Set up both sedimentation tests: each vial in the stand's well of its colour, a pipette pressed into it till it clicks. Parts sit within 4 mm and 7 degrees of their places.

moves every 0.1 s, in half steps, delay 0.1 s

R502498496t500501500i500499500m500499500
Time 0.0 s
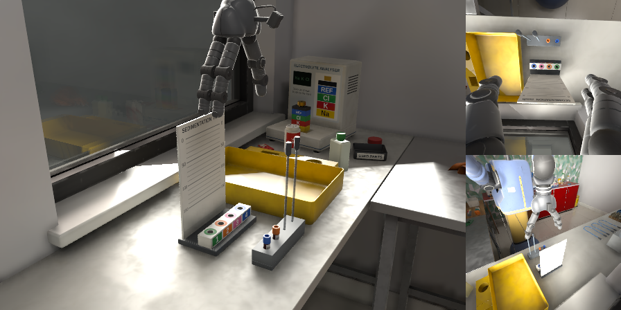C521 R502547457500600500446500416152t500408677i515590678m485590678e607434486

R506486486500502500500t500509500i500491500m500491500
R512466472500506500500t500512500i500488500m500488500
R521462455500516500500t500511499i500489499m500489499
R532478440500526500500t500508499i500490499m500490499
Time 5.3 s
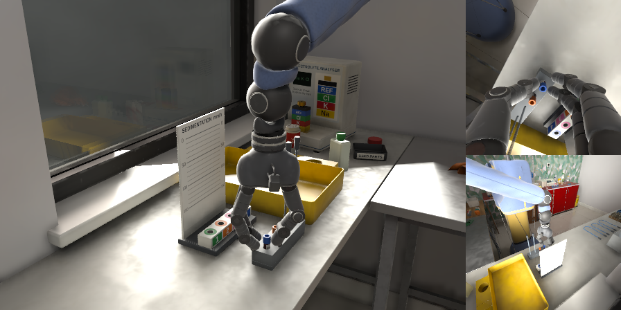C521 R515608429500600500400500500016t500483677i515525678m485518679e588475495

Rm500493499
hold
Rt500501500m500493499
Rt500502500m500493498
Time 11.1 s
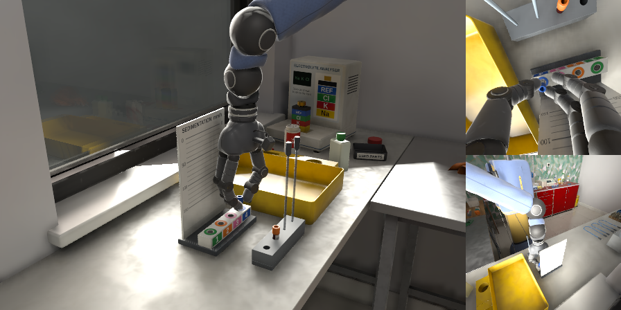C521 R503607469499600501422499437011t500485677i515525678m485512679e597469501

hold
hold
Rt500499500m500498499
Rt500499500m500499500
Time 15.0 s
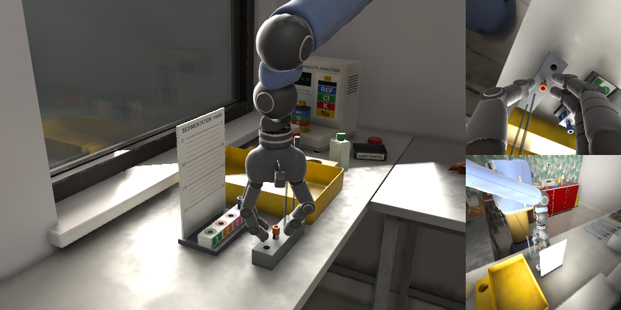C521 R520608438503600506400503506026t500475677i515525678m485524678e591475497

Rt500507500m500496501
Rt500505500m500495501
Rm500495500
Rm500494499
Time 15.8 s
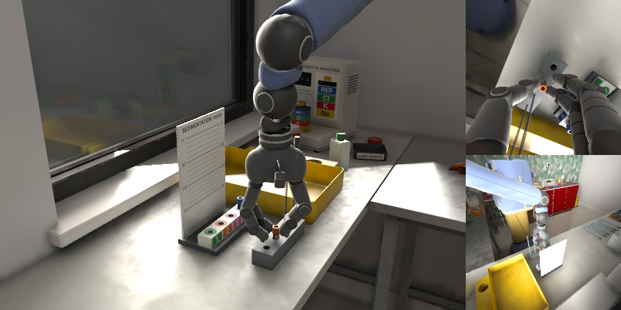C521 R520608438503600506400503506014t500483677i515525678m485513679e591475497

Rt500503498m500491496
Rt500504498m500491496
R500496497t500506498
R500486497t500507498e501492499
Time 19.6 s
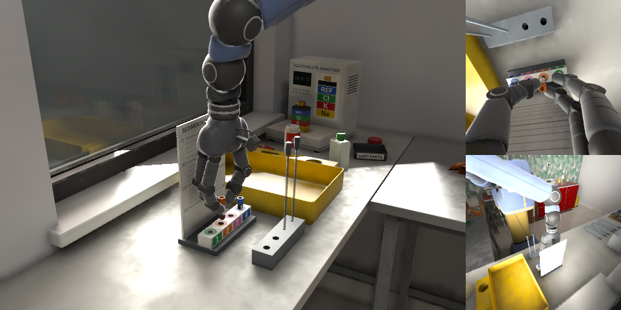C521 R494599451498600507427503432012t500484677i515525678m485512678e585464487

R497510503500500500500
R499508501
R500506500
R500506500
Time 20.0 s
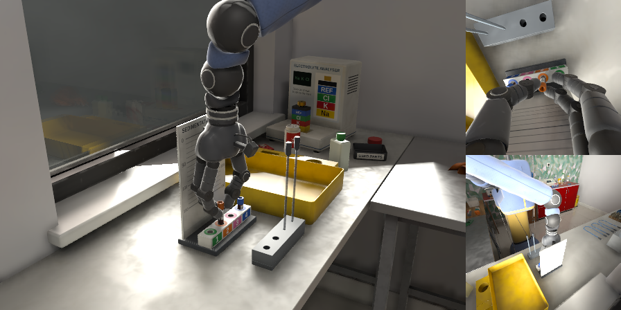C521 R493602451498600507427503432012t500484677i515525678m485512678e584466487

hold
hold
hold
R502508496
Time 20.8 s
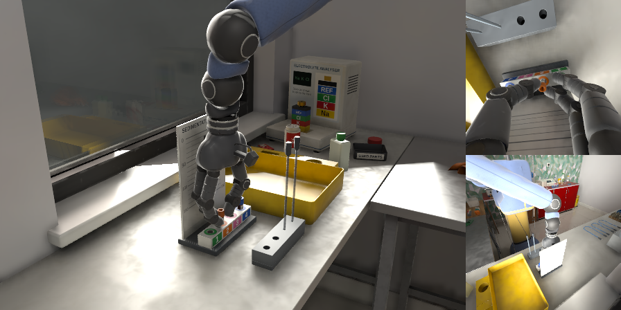C521 R493606451498600507427503432012t500484677i515525678m485512678e583469488

hold
hold
Rt500501500m500499500
Rt500501500
Rt500499500i500501500m500501500
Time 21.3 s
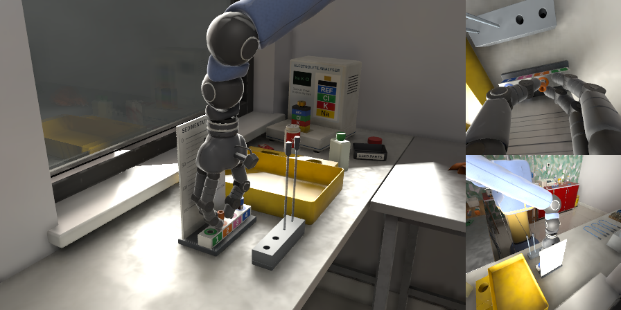C521 R493607451498600507427503432012t500484677i515525678m485512678e583470488

R503494497t500498499i500503500m500501499
R506472497t500497499i500504500m500503499
R511444495500504500500t500496500i500505500m500504500e517472503
R524422494497510500500t500493500i500504500m500511500e529458508
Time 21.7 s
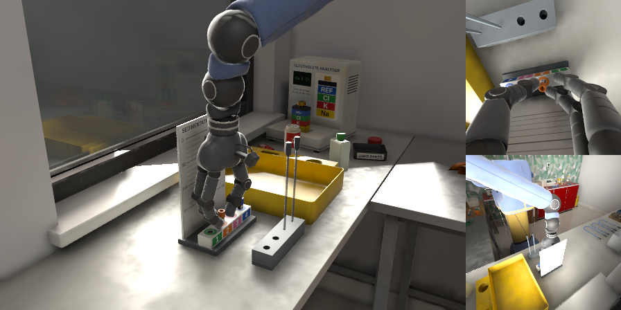C521 R494603451498600507426503432018t500481676i515528678m485515678e585466489

R536408491496514498500i500501500m500509500e541452514
R540402493496516498500i500497500e545452516
R540404493496516498500i500494500e546454514
R540404493496516498500e548456513
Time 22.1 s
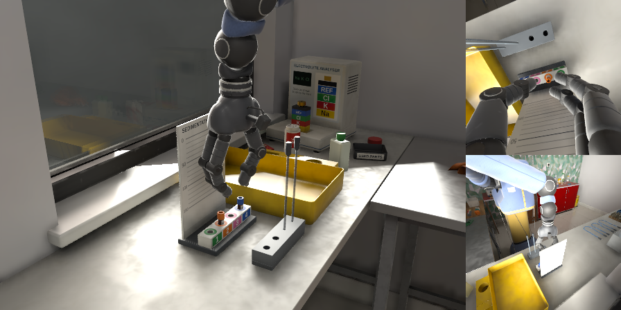C521 R501586450498600505420501439029t500475676i515529679m485524678e593457491

R540404493497516497500e548456510
R545406493496516496500e549460511
R553410492496516496500e552462514
R564432489497512497500e556472522
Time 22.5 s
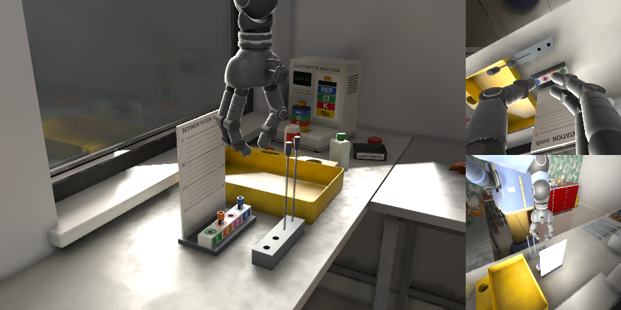C521 R511563449499600501413500451028t500474676i515524678m485525678e609444495

R571462485499508499500e553484524
R556494486e535502522
R536514491499502499500e516512517
R516516493
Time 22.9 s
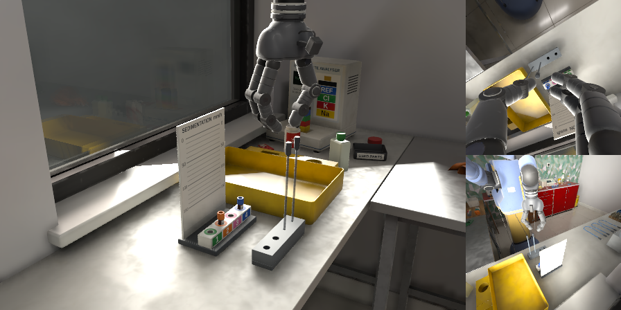C521 R524556447499600501411499455027t500474676i515524678m485525678e617441499

hold
hold
hold
hold
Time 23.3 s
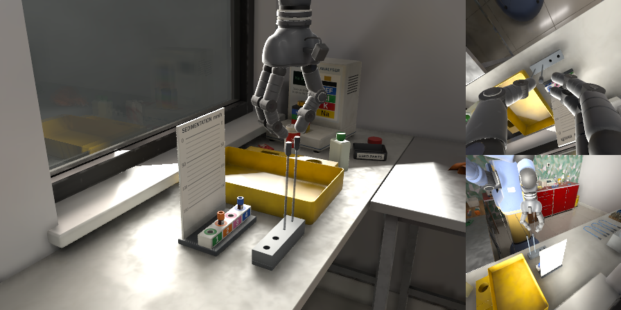C521 R526558447500600500410500456027t500474676i515524678m485525678e618442500

hold
hold
hold
R503512500
R506526503
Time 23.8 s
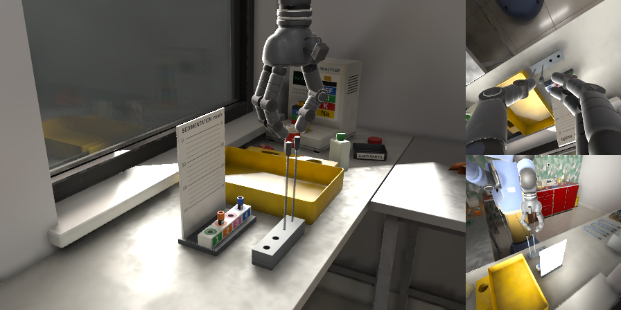C521 R526559447500600500410500456027t500474676i515524678m485525678e618443500

R504532502
R504532499
R503526497
R502518496
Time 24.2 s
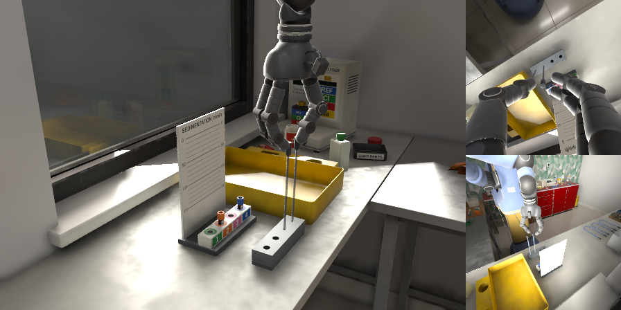C521 R526565448500600500410500456027t500474676i515524678m485525678e617447502

hold
R500500497
hold
hold
Rt500504502m500496501
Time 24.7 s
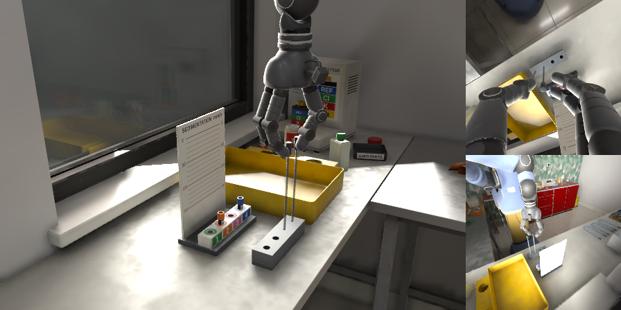C521 R526568448500600500410500456027t500474676i515524678m485525678e616448503

Rm500495500
Rt500505501m500495500
Rt500507499m500493499
Rt500508499m500494499
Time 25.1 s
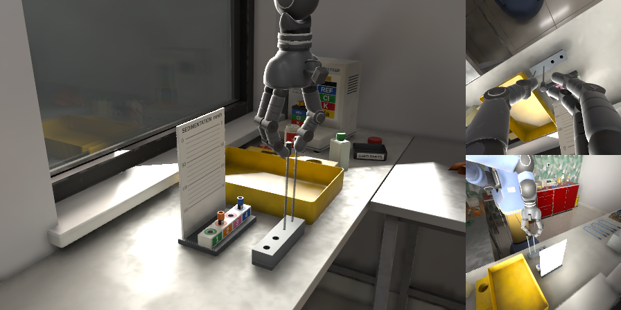C521 R526568448500600500410500456021t500479678i515524678m485520678e616448503

Rt500506499m500494499
Rm500494498
Rm500494498
Rt500501499m500493498
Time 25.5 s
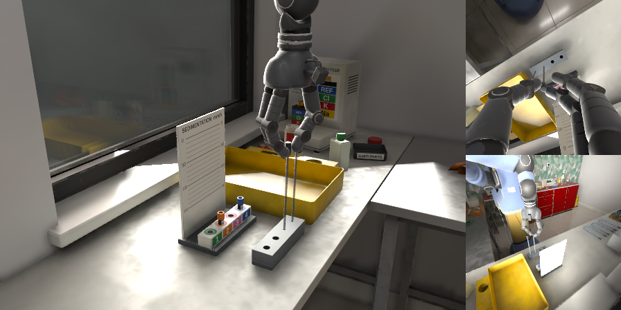C521 R526568448500600500410500456011t500485677i515524678m485513677e616448503

Rt500502499
Rt500503499m500493498
Rt500505498m500493497
R500496497t500506498m500492497
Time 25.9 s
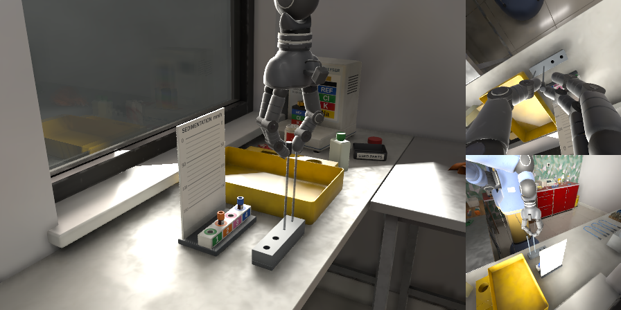C521 R526568448500600500410500456010t500485677i515524678m485511677e616448503

R500484497t500507498
R502470496e506486495
R503458497e510476490
R503450497
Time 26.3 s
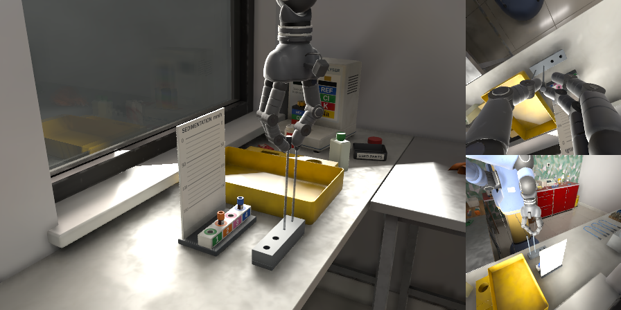C521 R527563448500600500410500456009t500486677i515524678m485511677e618445501

R500452497
R500464497
R500480497
hold
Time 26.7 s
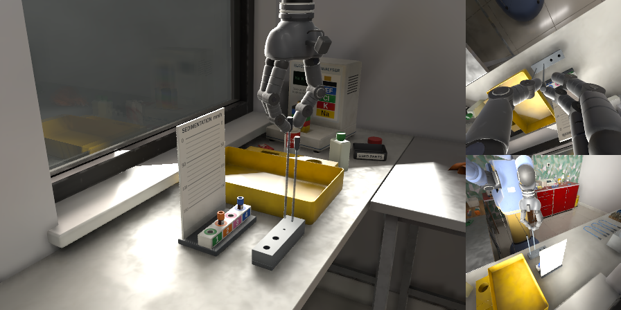C521 R527555448499600500410499456009t500486677i515524678m485511677e620441500

hold
R494476503501494499500
R484452509501484499500
R468446519500474500500e497472476
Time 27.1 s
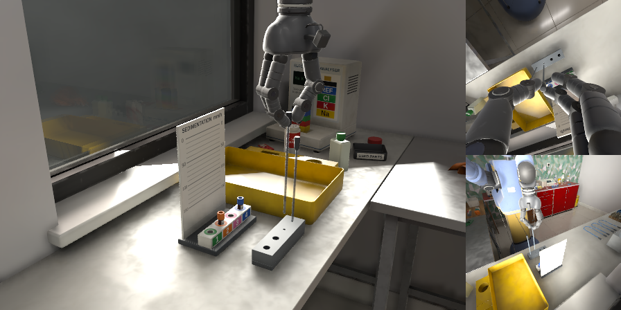C521 R525550449500600500413500451009t500486677i515524678m485511677e620439498

R454452530500468500500e487472471
R442466538501466499500e474484472
R438484542501464499500e466494472
R441508539501464499500e461506476
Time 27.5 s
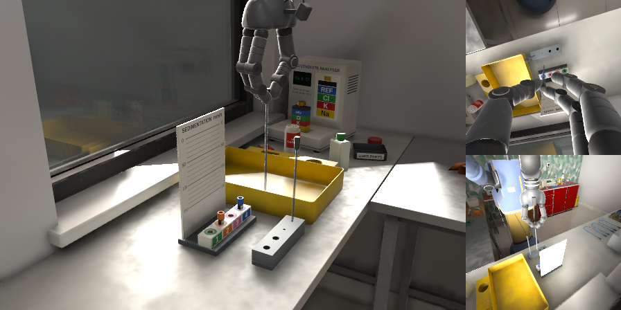C521 R513543458501600500429501430009t500486677i515524678m485511677e615434492

R447522537501468501500e461514485
R462532524501478501500e468520495
R481536512501488501500e477522502
R493524501e487518504
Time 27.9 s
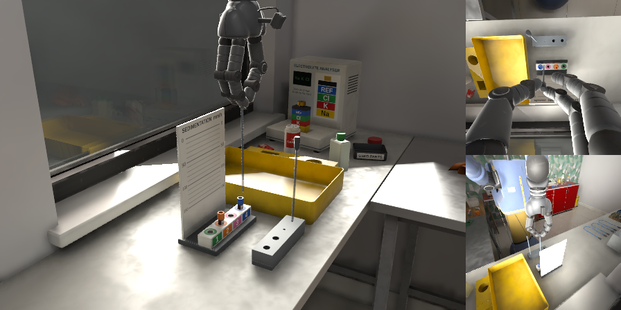C521 R504550464502600500442501418009t500486677i515524678m485511677e608437489

hold
R502496496
R502496496501500501500
R500498497
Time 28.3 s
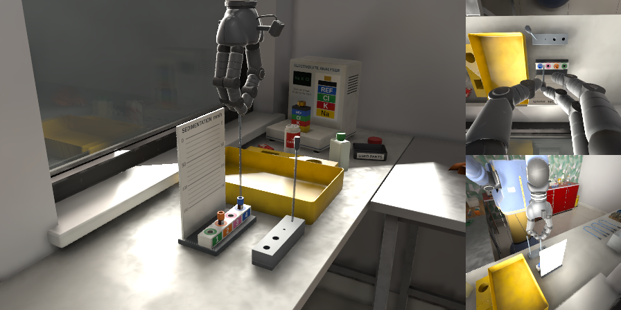C521 R504551464501600501443501418009t500486677i515524678m485511677e608437490

hold
hold
hold
R503500509
R502502520
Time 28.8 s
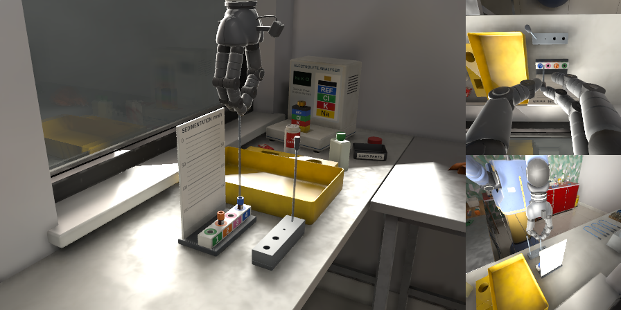C521 R504551464501600501443501418009t500486677i515524678m485511677e608438490

R502502523
R501502518
R498506510
R499510501
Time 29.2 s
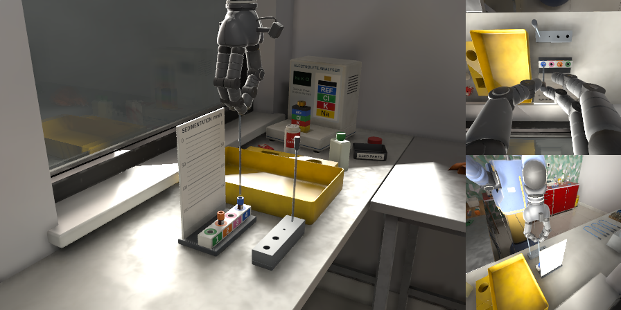C521 R504552470501600501443501418009t500486677i515524678m485511677e609439492

R499514499
R499516499
R501510499
hold
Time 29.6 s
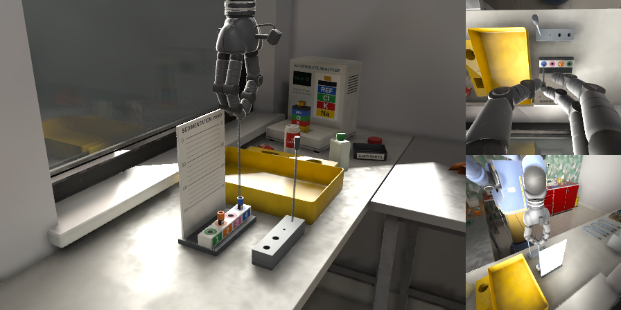C521 R503556470501600501443501418009t500486677i515524678m485511677e608441492

R500496497
hold
hold
hold
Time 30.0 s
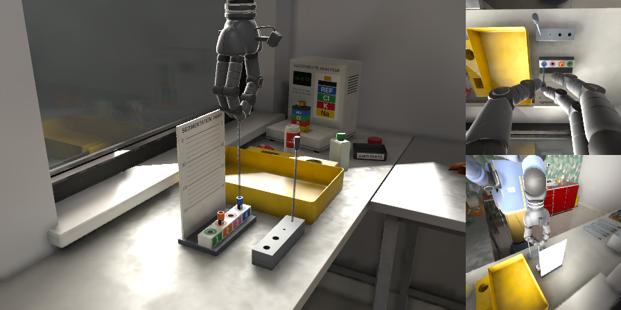C521 R503556470501600501443501418009t500486677i515524678m485511677e608441492

hold
R502508496
R503520494
R504522496
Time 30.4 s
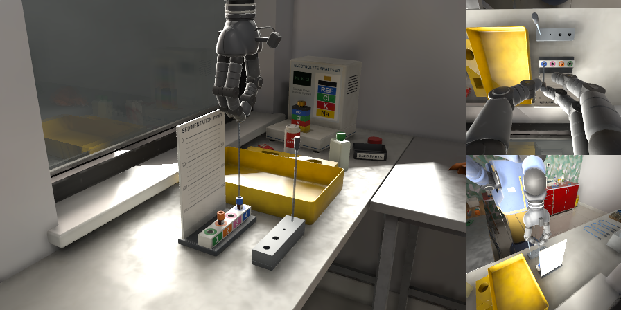C521 R503557470501600501443501418009t500486677i515524678m485511677e608442493

R504516496
R502506496e493504498
hold
hold
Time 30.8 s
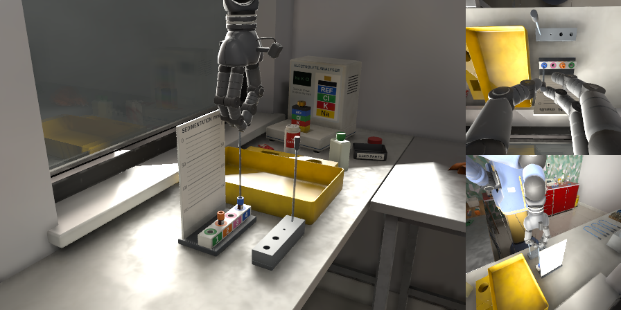C521 R504561470501600501443501418009t500486677i515524678m485511677e607443493

hold
Rt500500499m500496499
Rt500500499m500499500
R502498496t500499500i500501500m500501500
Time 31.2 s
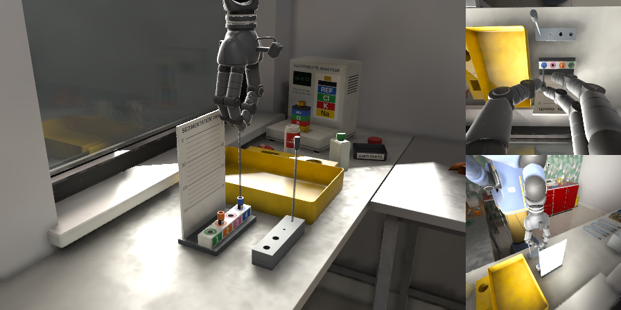C521 R504561470501600501443501418010t500485677i515524678m485511677e607443493

R502496496501500499500t500499500i500503500m500502500
R499488496509500495500t500498500i500504500m500503500
R496478496516500491500t500496500i500505500m500504500
R492472491520500486500t500490500i500505500m500510500
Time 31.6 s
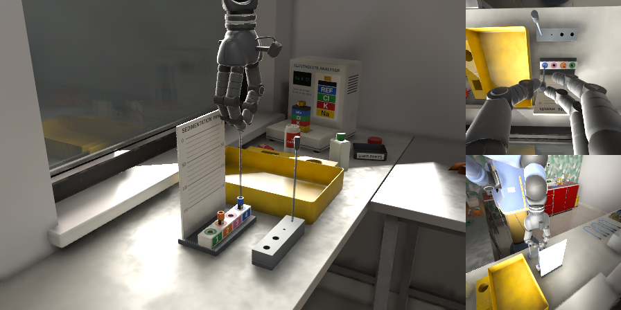C521 R504560470503600505443506418015t500483677i515527679m485514677e603440488

R488468490523500484500i500502500
R486472491522500485500t500494500i500498500m500507501e437466403
R488478493516500488500i500495500m500504501e449464405
R494484497510500493500i500495500e469480441
